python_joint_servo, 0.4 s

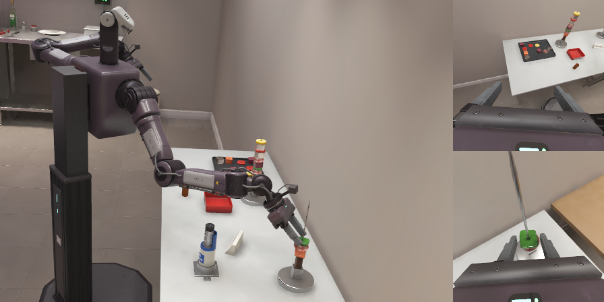R joints -2 44 73 64 -38 -52 -151, 278 -892 169, 36 -62 -69, -87 -50 -1, 48. L joints 72 115 -53 130 -51 38 -99, 397 308 374, 47 -57 -67, -78 -63 0, 110. Torso joints 755. Base. Camera -775 -1714 950, 61 70 -37, 78 -62 10
right.servo_j([-0.035, 0.766, 1.282, 1.114, -0.665, -0.907, -2.629])
right.gripper.move(0.048)
left.servo_j([1.264, 2.001, -0.931, 2.268, -0.883, 0.664, -1.735])
left.gripper.move(0.110)
torso.move(0.755)
base.move(0.000, 0.000, 0.000)

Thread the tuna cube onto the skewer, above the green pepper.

right.servo_j([-0.042, 0.750, 1.295, 1.143, -0.678, -0.919, -2.621])
